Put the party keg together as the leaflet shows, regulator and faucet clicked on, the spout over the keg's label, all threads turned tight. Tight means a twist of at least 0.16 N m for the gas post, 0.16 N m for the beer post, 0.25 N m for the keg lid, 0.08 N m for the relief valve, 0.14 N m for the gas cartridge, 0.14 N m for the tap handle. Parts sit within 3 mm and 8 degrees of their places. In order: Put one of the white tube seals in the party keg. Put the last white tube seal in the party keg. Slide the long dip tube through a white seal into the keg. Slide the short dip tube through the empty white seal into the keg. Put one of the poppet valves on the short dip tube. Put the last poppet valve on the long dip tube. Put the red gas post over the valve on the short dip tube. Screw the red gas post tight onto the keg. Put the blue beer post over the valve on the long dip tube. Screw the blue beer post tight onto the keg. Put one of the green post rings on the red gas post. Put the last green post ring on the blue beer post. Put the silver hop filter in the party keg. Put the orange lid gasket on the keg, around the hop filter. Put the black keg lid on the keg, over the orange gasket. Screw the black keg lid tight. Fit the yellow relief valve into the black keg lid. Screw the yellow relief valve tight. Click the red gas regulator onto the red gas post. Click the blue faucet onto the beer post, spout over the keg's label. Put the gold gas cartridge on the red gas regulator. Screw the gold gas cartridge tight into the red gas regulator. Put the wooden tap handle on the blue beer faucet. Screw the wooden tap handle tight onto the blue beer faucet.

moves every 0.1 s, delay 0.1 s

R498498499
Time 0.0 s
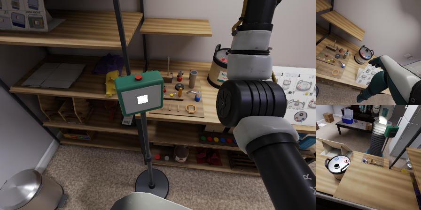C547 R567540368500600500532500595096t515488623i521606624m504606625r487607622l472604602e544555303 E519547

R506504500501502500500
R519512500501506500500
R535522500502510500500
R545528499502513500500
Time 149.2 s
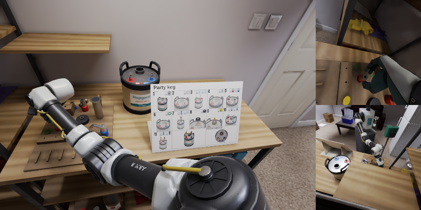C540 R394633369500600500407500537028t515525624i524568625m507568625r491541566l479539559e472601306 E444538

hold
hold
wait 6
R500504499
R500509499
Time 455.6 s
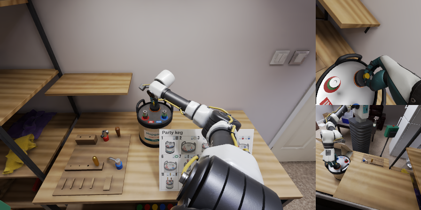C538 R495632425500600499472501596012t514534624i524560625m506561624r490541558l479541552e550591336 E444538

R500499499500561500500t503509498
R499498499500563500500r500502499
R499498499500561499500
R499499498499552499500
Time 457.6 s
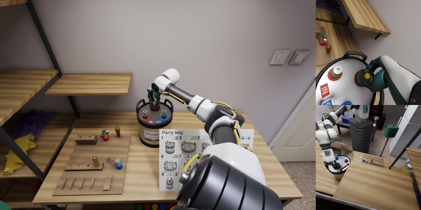C538 R495632425501600499433501574018t514530624i524563625m506562625r490542558l478541552e552586338 E444538

R500498499500467501500
R500498499500469500500i500496500r500499506
R500498499500471500500t500501500i500499500
R499498498500473500500t500504499i499497499m500498500r500500499
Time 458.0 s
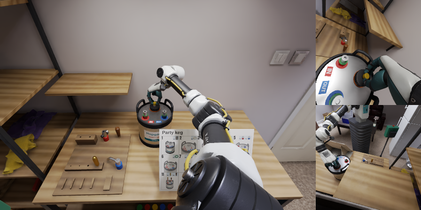C538 R495632426500600499408501540015t515532624i524561626m507564625r490540566l479539559e543586341 E444538

R499499497501482500500t500508497i499496498m500496499r500500497l500500497
R499498496t500506498m500497499
Ri500497499m500498500r500500497
Rt500507498r500500497l501501498
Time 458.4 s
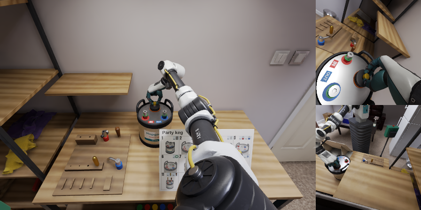C538 R495632426500600500402500520013t515532624i524560625m506561624r490540563l479539557e532584345 E444538

Rl501501498
R500498498500507500500r500500497l500501498
R500498498500517500500t500506499l500500498
R501498497500525499500r500501498l500500498
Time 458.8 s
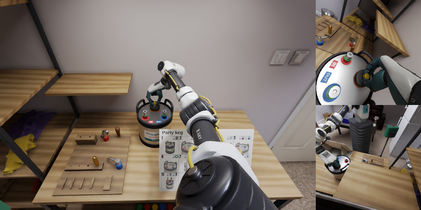C538 R495632426500600500403500525013t515532624i524560625m507561625r490540560l479540554e533584344 E444538

R500498497500528500500t501508498i499497499m500499499r500501498l500501498
R500498497500530500500t502506498
R499498498500533500500r499501499
R499498498501536500500
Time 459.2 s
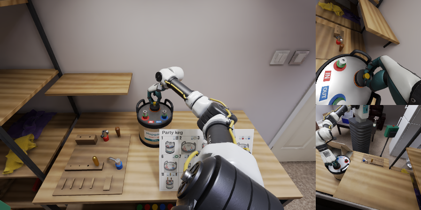C538 R495632425501600499419501559013t514533624i524560625m507562624r490541558l478541552e547586340 E444538

R499498498501538500500
R499498498500542500500
R499498498500546501500
R499498498500551501500
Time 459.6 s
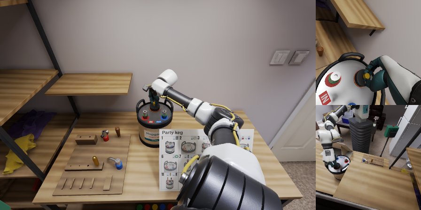C538 R495632425501600499459501591013t514533623i524560625m507562624r490542558l478541552e552588337 E444538

R499498499500556500500t503507499i499496499m499497499r500501499
R499499499500562499500t503508498i499495499m499496499l500500499
R499499499500564499500
R499499498500561499500t502509498r500501499
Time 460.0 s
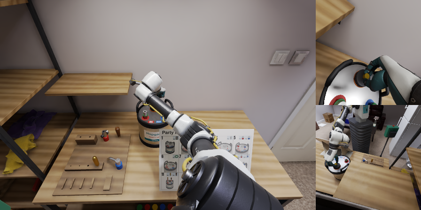C538 R495632426499600500531501595012t515533624i524560625m506560624r490542557l478542552e534602335 E444538

R499499498499551499500
R500499498499542499500t504509498
R500499498499537499500
R501498497500526499500
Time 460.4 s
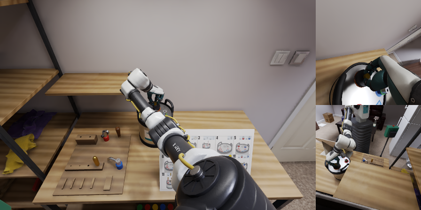C538 R495632426499600500583501556011t513534624i524558625m506562625r490543556l478541551e508599336 E444538

R501498498500497500500
hold
R502498497m500494498
hold
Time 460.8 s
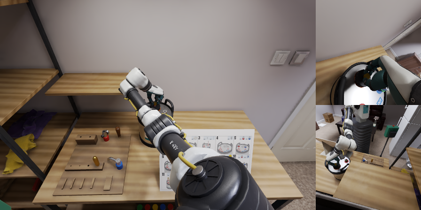C538 R495632426499600500585501553011t516534624i524558625m506562625r490543556l478541551e504596337 E444538

hold
Rt500507498m500497499
Rt500503499i499499499m500499499
Rt500499500i500501500m500501500
Rt500497500i500503500m500503500
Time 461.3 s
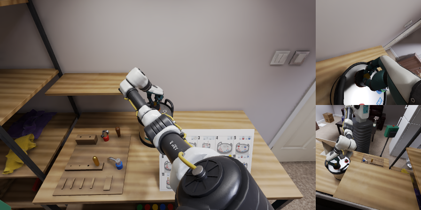C538 R495632426499600500584501554012t516534624i524559625m506562625r490543556l478541551e504596337 E444538

hold
hold
Rm500499500
R501497498501489500500i500502500r500499501l500499501
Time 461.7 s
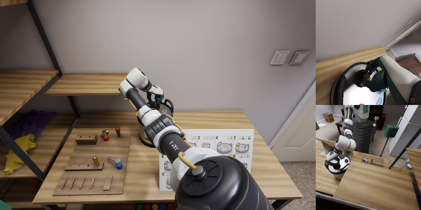C538 R495632426499600499584501553017t516531624i524562625m506565625r490543556l478541551e503596337 E444538

R501497498501476500500t500499500r500500503l501498502
R502498497500466500500r500498506l501497503
R502498497500464501500t499499500l501499505
R501497497500474501500r500499504
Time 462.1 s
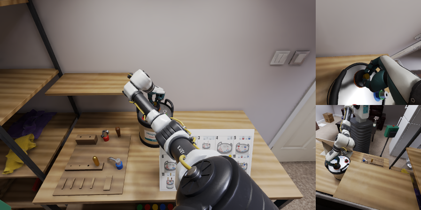C538 R496632426500600500564501577018t516530624i524563625m506563625r490542560l479539554e513602336 E444538

R500497498500487500500m501501500r500499503l500500502
R498498498500497500500r500499503l500500502
Rr500500502
Rr500500502
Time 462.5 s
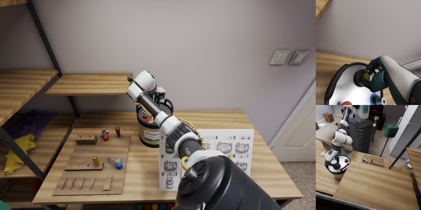C538 R495632425499600500549501587018t515530624i524563625m507564625r490540565l478539557e522603335 E444538

Rl501500502
hold
R502498500
R502498501
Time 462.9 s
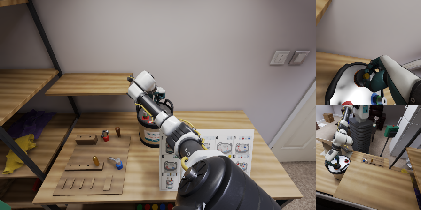C538 R495632425499600500550501587019t515530624i524563625m507564625r490540566l479539559e522603335 E444538

hold
hold
hold
Rt500499500i500496500m500496500
hold
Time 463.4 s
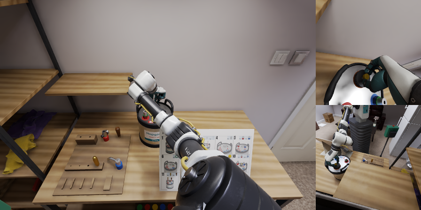C538 R496632426499600500550501587019t515529624i524563625m507564625r490540566l479539559e522603335 E444538

Rm500496500
Rt500505500i499499500m499500500
R500498498t500501500m500500501
Rt500502500i500499500m500499500
Rt501508498i499496499m500496499r500500499l500500499
Rt501514496i499493498m499494497r500500497l500500497
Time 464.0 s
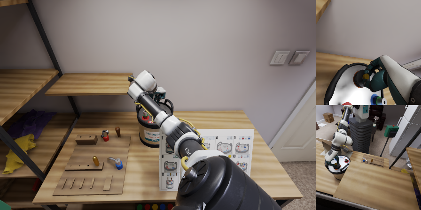C538 R496632426499600500550501587015t515530624i524560625m506560625r490540566l479539559e522603335 E444538

R501498498500502500500t501511497i499495498m500496498
R501498499500509500500t501512496i499494498m500496498r500500497
R501498499500516500500t501514496i499493498m500495498r500500497l501501497
R500498499500521500500t502516495i499493498
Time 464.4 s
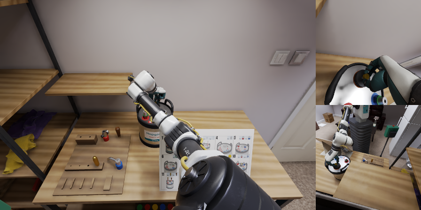C538 R496632426499600499558501581012t514532624i524558625m506558624r490540562l479539556e518603335 E444538

R500498499500522500500t503517494i499492497m499493497r500500497
R501498498500521500500r500500497l500500498
R501498498500521499500t506519494i498491497m500492497l500500498
R501497499500521499500t507521493i497490497m500491497r500501497
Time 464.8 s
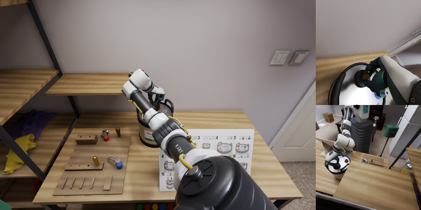C538 R496632426499600500576501565010t512532623i524557625m506558624r490540559l479540553e511600336 E444538

R500497499500521499500t508523492i497490496m500491496l500501498
R500498499500521500500t509522492
R501498498500519500500t510520493i498492497m499492496r500501499
R501498498500512500500t511518495i499494498l500501499
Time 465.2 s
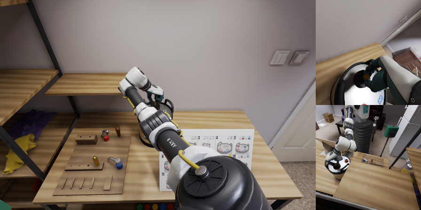C538 R496632426499600499591501541010t510532623i523556624m506558625r490541557l479541551e500592338 E444538

Rt511517495m500493497r499501499
Rt512516495m500493497r499501499
Rt512515496i498495498m500494497
Rt510513497m500494498
Rt504506499i499498499m500497499
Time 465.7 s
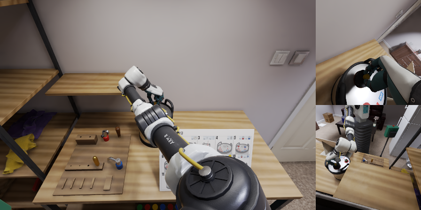C538 R496632426500600499594501535011t512532624i523556625m506559625r490542556l478542550e496588340 E444538

Rt498500500i501500500m500501500
Rt499498499i501503500m500502500
Rt499497499i500504500m500504500
Ri500503500m500503500
R500497497t500499500
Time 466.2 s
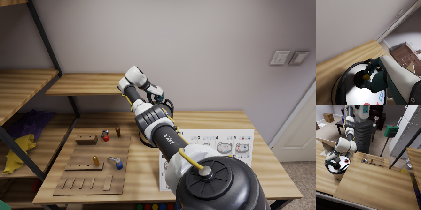C538 R496632426500600499594501535017t511529623i524559625m506561625r490542556l478542550e496588339 E444538

R500497497t501501500i500502500m500501500r500499502l500499501
Rt503501501i500503500m500501500r500499504l501497503
Rl501498505
Rt503501501i500502501r500499506
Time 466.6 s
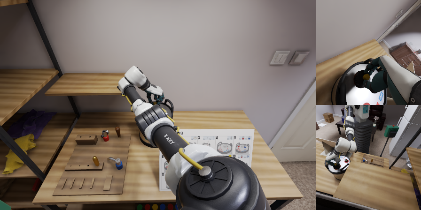C538 R496632426500600499594501534019t512529624i524562625m506563625r490541559l478540552e496588339 E444538

Rl500501504
Rr500499505l500501503
Rr500500502l500500503
R500497497r500500502
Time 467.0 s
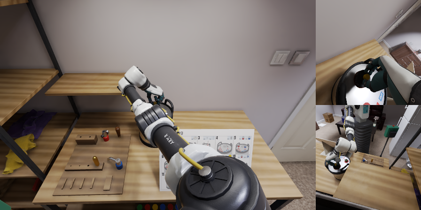C538 R496632426499600499594501535019t514529625i524563626m506563625r490540564l478540557e496588339 E444538

R500497496
hold
hold
Rt501500500l501500501
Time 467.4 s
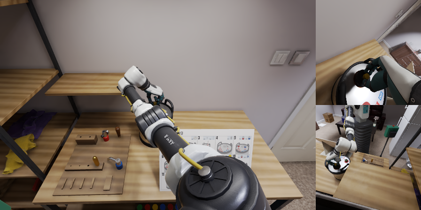C538 R496632426499600499594501535019t515529625i524563626m506563625r490540566l479539559e496588339 E444538

R501498498
R501498498500497500500
R501498498501487500500
R501498497501476500500
R502498497500469500500
R502497498500462501500
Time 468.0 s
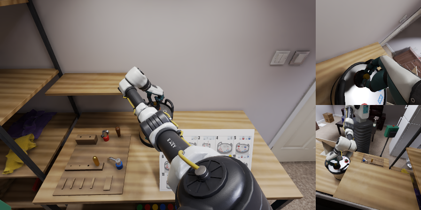C538 R496632426500600500588500548019t515530625i524563626m506563625r490540566l479539559e502595338 E444538

R501497498500456501500
R500498497500465500500
R499498497500481500500
hold
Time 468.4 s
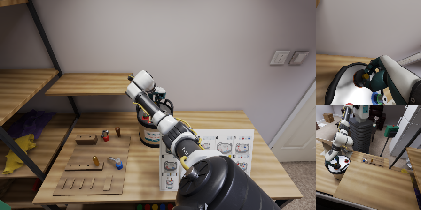C538 R496632426500600499553501585019t515529625i524563626m506563625r490540566l479539559e521603335 E444538

hold
hold
hold
R501498499
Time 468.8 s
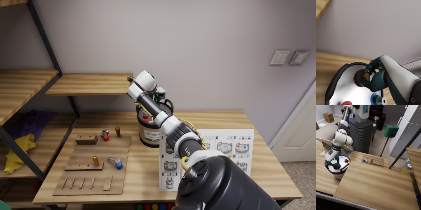C538 R496632425500600499549501587019t515529625i524563626m506563625r490540566l479539559e522603335 E444538

R501498500
hold
hold
hold
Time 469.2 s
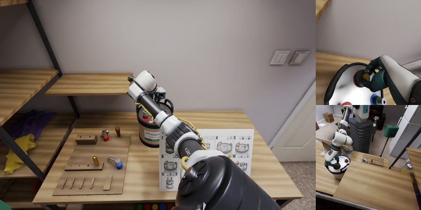C538 R496632426499600499550501587019t515529625i524563626m506563625r490540566l479539559e522603335 E444538

Rt500506500i499495500m500496500
hold
Rm500496501
Rt500506498i500497499m500499499
Rt501516494i499493497m500495497r500500497l500500498
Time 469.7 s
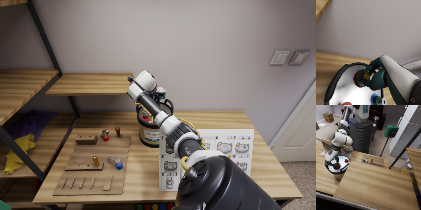C538 R496632426499600499550501587014t515532625i524560626m506560626r490540566l479539559e522603335 E444538

Rt502521492i498490496m499493496
R501498499500503500500t502521492m499493496r500500497l501500497
R501497499500510500500t503525490i498488496m499491496r500500497
R501497499500517500500i498488495l501501498
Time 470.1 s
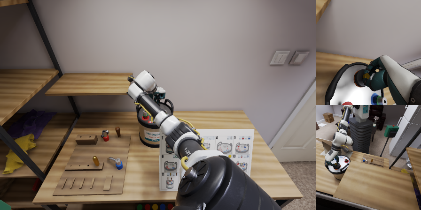C538 R496632426499600499551501586011t514534624i523559625m505559624r490540563l479540557e522603335 E444538

R501497499500521500500r500500497l500500498
R501497499500522500500t505525490r500500497l500500498
R501497499501521499500
R502497499500521499500t507525490m500491496r500501497l500501498
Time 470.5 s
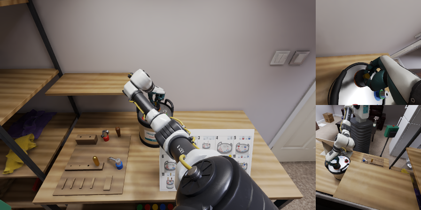C538 R496632426499600499572502569010t512534624i524558625m505559624r490540560l479540554e513601336 E444538

R502497499500521499500
R502497499500522500500
R502497498501522500500t511525489r500501498l500501498
R501498498500497500500
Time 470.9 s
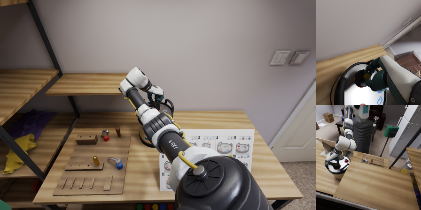C538 R496632426499600499588501547009t509535623i524557624m505560624r490541557l478541553e503595338 E444538

Rt514525490i498491497m500489495r500501499
hold
Rt512524490i497490496m500490495r499502500
hold
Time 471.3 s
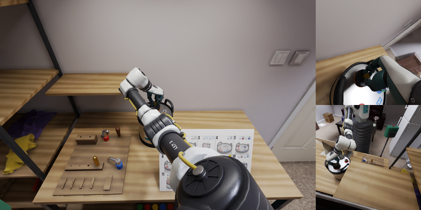C538 R495632426499600499585501553009t511534623i524558625m505559624r490542556l478542551e503596338 E444538

Rt509519493i498492497m500493497r500501500
Rt503507498i500497499m500497499r500499500
Rt500499500i501501500m500501500r501499500
Rt500497500i500503500m500503500
Rt501497500i500504500m500503500
